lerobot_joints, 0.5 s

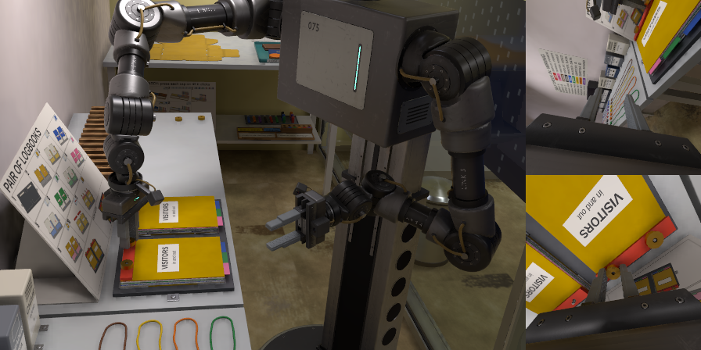R joints 94 8 -128 79 -54 10 -137, 568 -128 904, 0 0 -100, 86 51 0, 24. L joints -12 17 -71 128 69 -7 -109, 366 113 969, 99 -6 -10, -10 1 -100, 40. Torso joints 825. Base. Camera 1024 861 1616, -57 -68 -46, -78 62 5
{"right_j1.pos": 94.0, "right_j2.pos": 7.6, "right_j3.pos": -128.1, "right_j4.pos": 79.3, "right_j5.pos": -53.7, "right_j6.pos": 10.4, "right_j7.pos": -137.2, "right_grip.pos": 22, "left_j1.pos": -11.7, "left_j2.pos": 17.3, "left_j3.pos": -70.8, "left_j4.pos": 128.0, "left_j5.pos": 69.3, "left_j6.pos": -7.1, "left_j7.pos": -108.9, "left_grip.pos": 36, "t1.pos": 825.5, "forward.pos": 0.0, "left.pos": 0.0, "turn_left.pos": 0.0}

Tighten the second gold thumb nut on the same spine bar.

{"right_j1.pos": 88.1, "right_j2.pos": 10.8, "right_j3.pos": -114.8, "right_j4.pos": 76.5, "right_j5.pos": -65.3, "right_j6.pos": 3.9, "right_j7.pos": -80.7, "right_grip.pos": 11, "left_j1.pos": -11.7, "left_j2.pos": 17.3, "left_j3.pos": -70.8, "left_j4.pos": 128.0, "left_j5.pos": 69.3, "left_j6.pos": -7.0, "left_j7.pos": -108.9, "left_grip.pos": 36, "t1.pos": 825.5, "forward.pos": 0.1, "left.pos": 0.0, "turn_left.pos": 0.0}
